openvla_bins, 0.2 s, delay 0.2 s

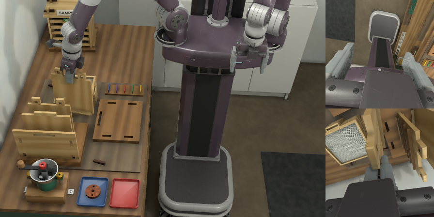R -353 -115 1724, -18 66 73, -22 70 -69, 9. L 297 -142 1593, -3 69 72, -100 -6 1, 94. Base. Camera 1457, 3 -69 -72

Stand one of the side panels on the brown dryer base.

148 121 138 126 168 171 0 128 128 128 128 128 128 255 128 128 128
